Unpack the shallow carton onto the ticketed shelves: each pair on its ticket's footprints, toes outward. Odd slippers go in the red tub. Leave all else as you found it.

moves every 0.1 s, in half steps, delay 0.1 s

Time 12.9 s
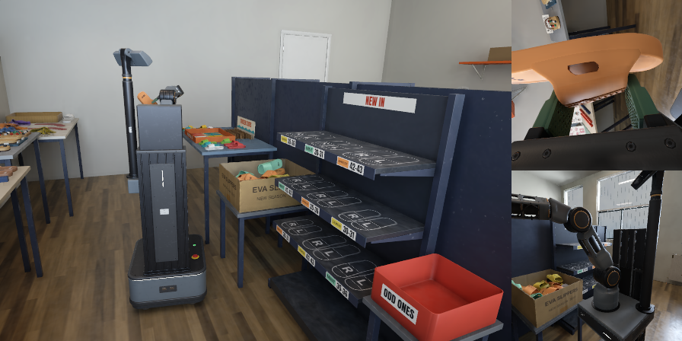C516 R317556859418555483550582528061e362532783

B434501486
B431501486
B429501486
B428501485
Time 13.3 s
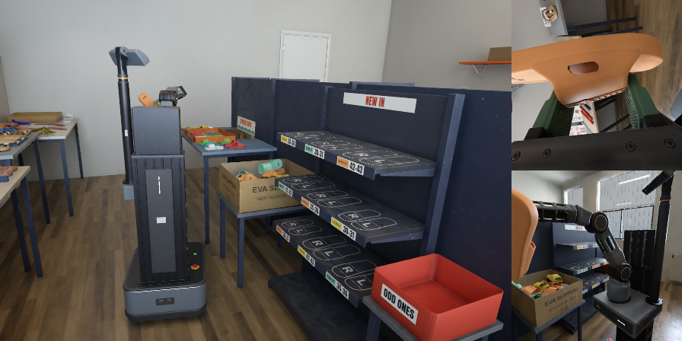C516 R328556833418555486551582526061e369532755

B427502485
B426502485
B425501487
B425501488
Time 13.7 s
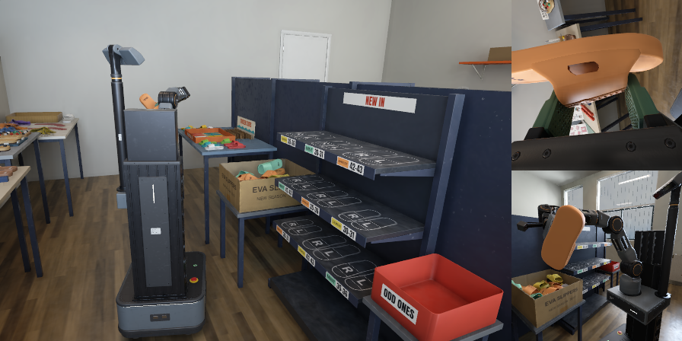C516 R340556803417555491552582523061e377532724

B426501486
B427501485
B428501487
B429501486
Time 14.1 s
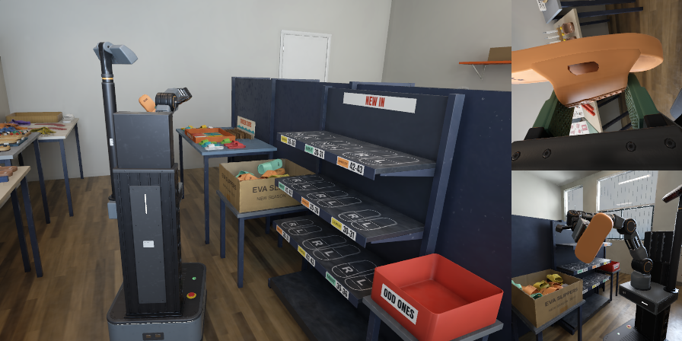C516 R348556773417555494553582521061e383532692

B431501487
B434501487
B437501488
B440501489
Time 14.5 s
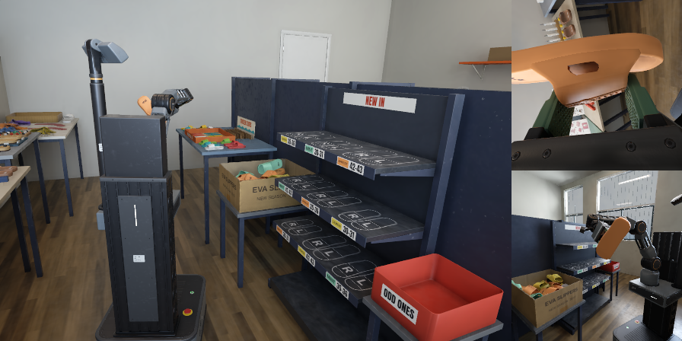C516 R356556744417555497554582519061e387532661

B443501490
B447501490
B451501491
B456501493
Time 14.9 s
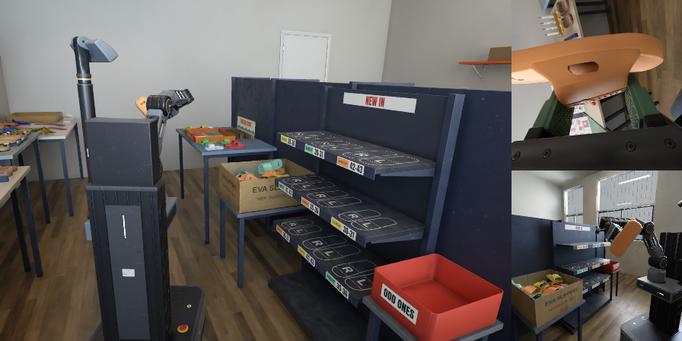C516 R361556720417555500555582517061e389532636

B460501494
B465500494
B470500495
B475500495
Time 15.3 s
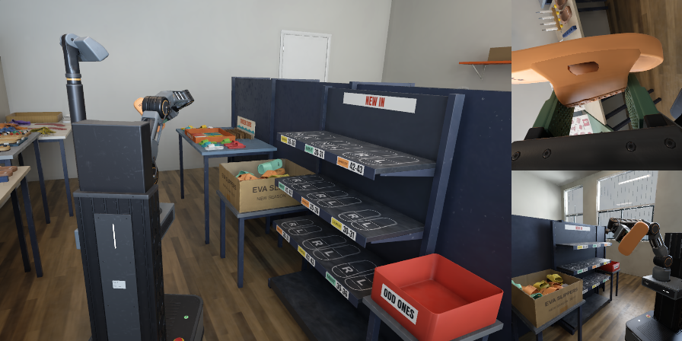C516 R365556702417555502555582516061e391532618

B480500495
B486500497
B491500498
hold
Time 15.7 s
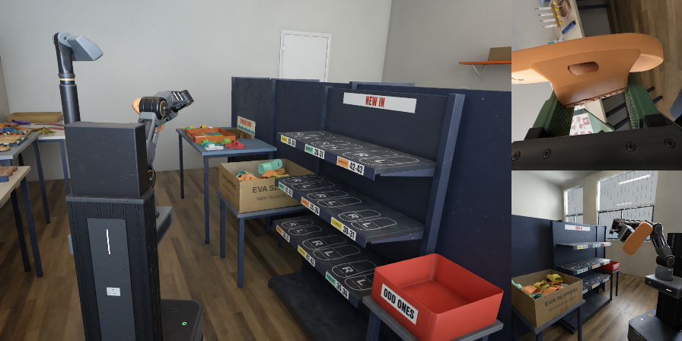C516 R366555694417555503555582515061e391532609

B503500495
B512500489
B520500480
R503500503 B528500471
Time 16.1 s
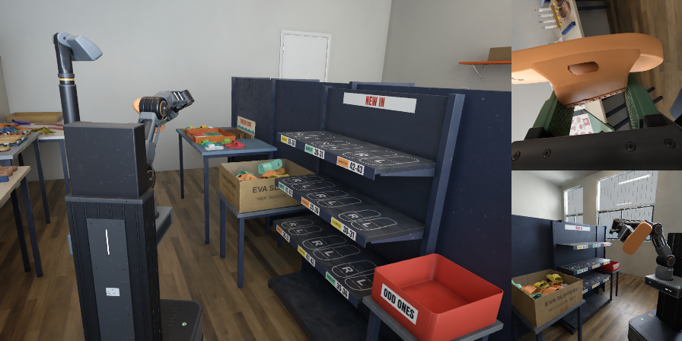C516 R368555695417555504555582515061e392532610

B536499463
B543498456
R503502503 B549498452
B555498448
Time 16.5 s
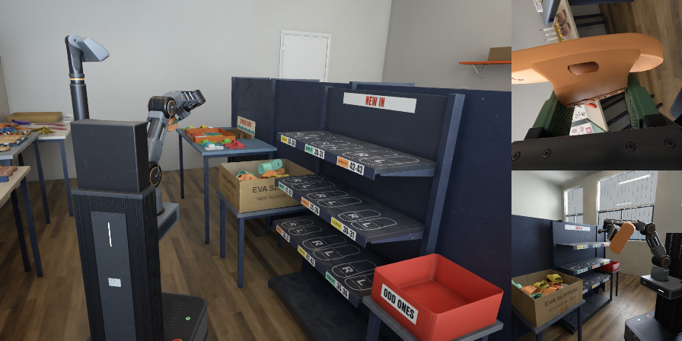C516 R383555711418555513557582509061e399532624

B560497443
R502500501 B564496437
B567496435
R503500499500502500500 B570496435
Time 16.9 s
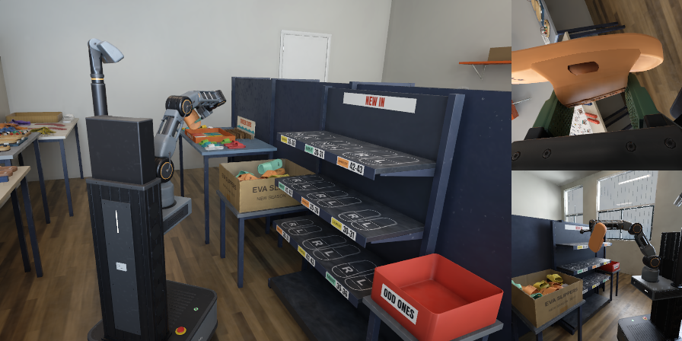C516 R413556733421555526557582499061e413532646

B571495433
B571495432
B570495434
B569496437
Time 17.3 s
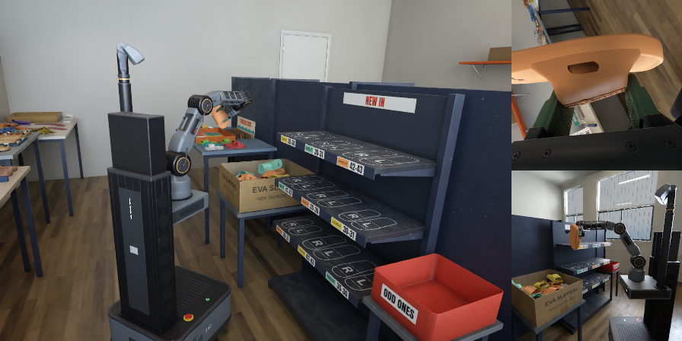C516 R453556754428556542556582487061e435532667

B567496438
B563496441
B558496445
R498498498 B553497452
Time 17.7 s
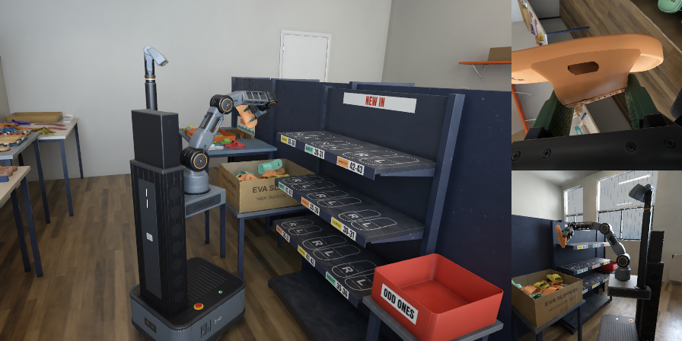C516 R494556765438556555552582477061e460532684

R498498500 B547497458
B541498464
B533498470
B526499478
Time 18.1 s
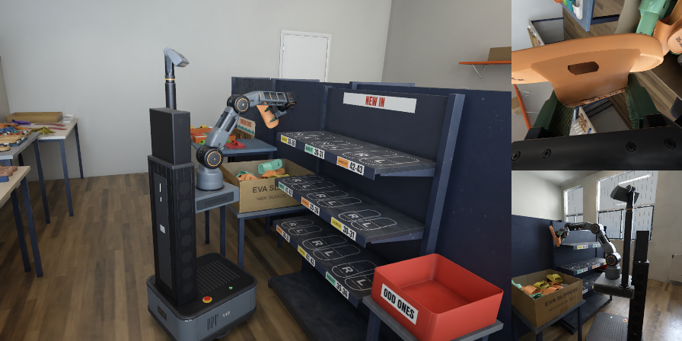C516 R524556769446555563549582470061e479532693

R496498500 B517499484
B509499492
R496498500500498500500
hold
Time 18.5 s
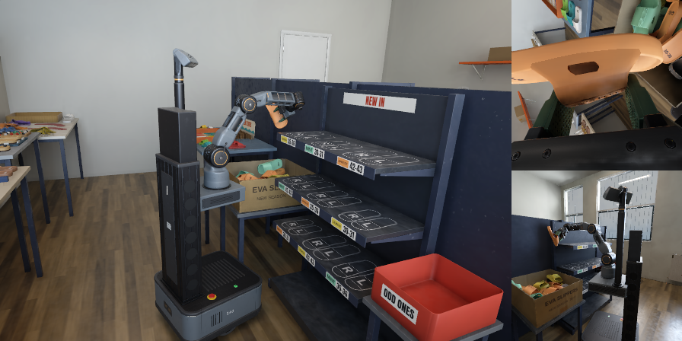C516 R535556770449555566547582467061e487532696

hold
hold
R478504500498502504500 B500500500
R454508502498504508500
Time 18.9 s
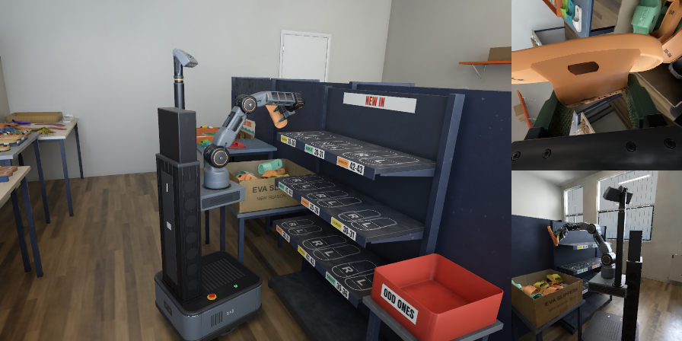C516 R535555769448556565547582468061e487532696

R428512499496504512500
R414518493492504516500
R400522483490506520500
R394524473486506522500
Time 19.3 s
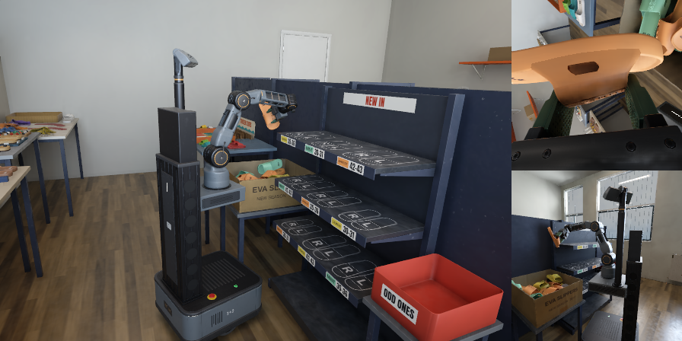C516 R521559769446553565539585463061e477527692

R394526457482504526500
R397530445480504528500
R405536431476504528500
R415542419474504526500
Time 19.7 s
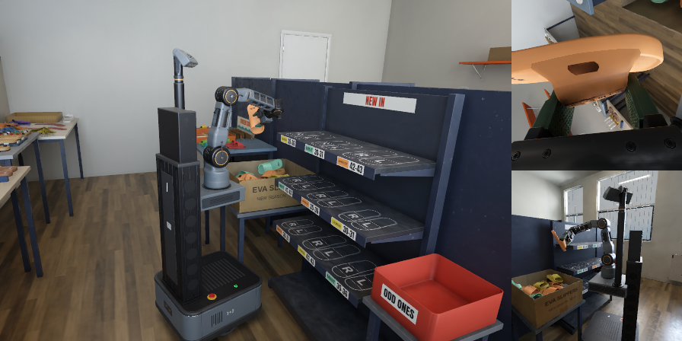C516 R498565761439550562521585452061e461521683

R427548409474506526500
R441554403474506526500
R475562398476510522500
R513570398480514518500
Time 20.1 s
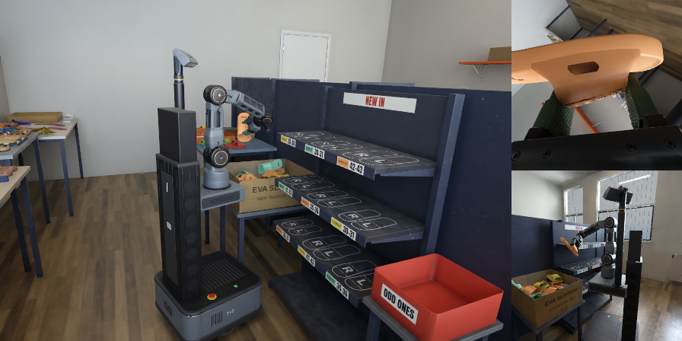C516 R482575742432548555502577436061e448520674

R537574402486516512500
R549576406490518510500
R551576408494520508500
R551578406498520506500
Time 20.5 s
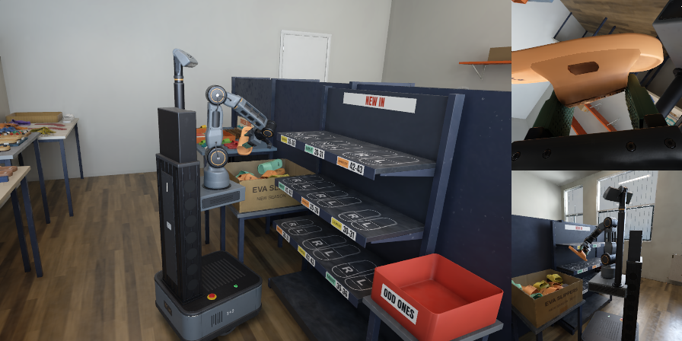C516 R487590721434547559486569429061e452520676

R549580406500520502500
R549584408500520500500
R545588410500522498500
R543594412500524496500
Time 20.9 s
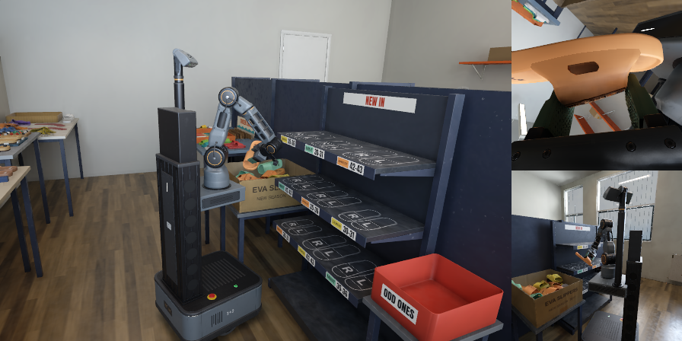C516 R497607702443545569472569433061e469522673

R537600414496526494500
R533606418494530494500
R525612424490534496500
R519616428486536498500
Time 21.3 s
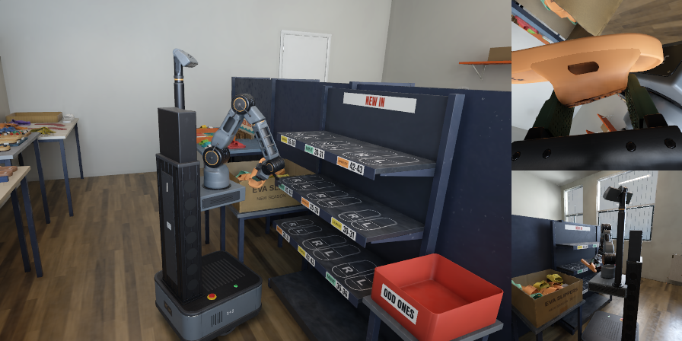C516 R505628684459547578461569438061e487531661

R513618434484540504500
R511622442482544510500
R510624454480544518500
R508626468480542524500
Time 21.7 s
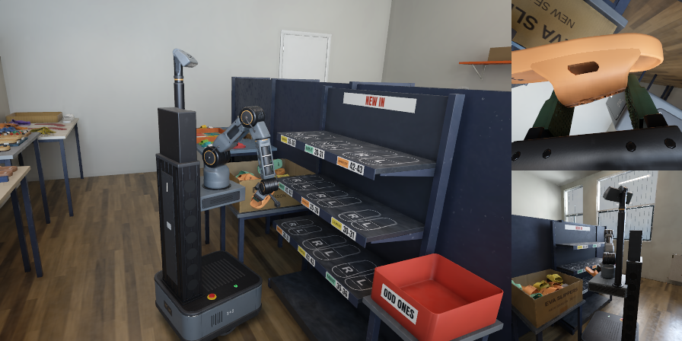C516 R508653671481554582441560446061e498545644

R512626486482538526500
R520624502484532528500
R526612518488524526500
R532596526492518522500
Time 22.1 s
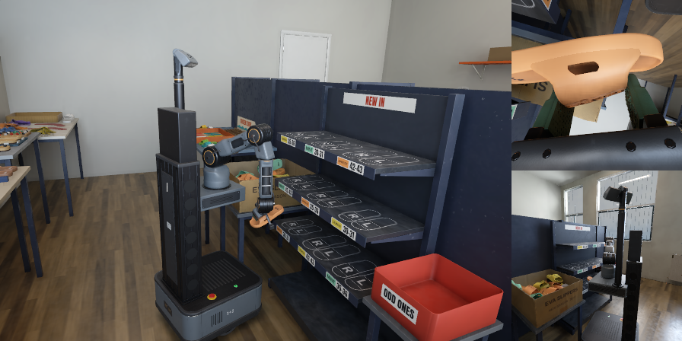C516 R511680667491562578418540459061e508565634

R538568528494510514500
R538540524496504506500
R524516514
R510504504
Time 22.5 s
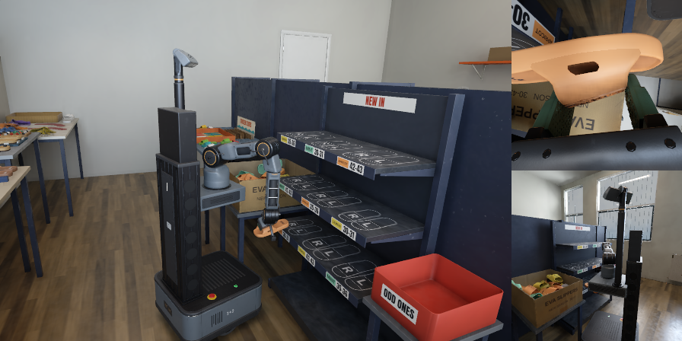C516 R518695673489564576411527464061e517579639

hold
hold
R522502510
R548506522
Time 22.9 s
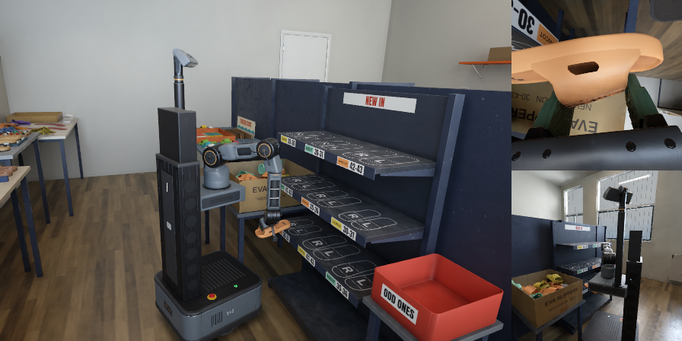C516 R520696673490565576411528465061e518580639

R568510531502500500500
R578510535
R576512533
R568512529
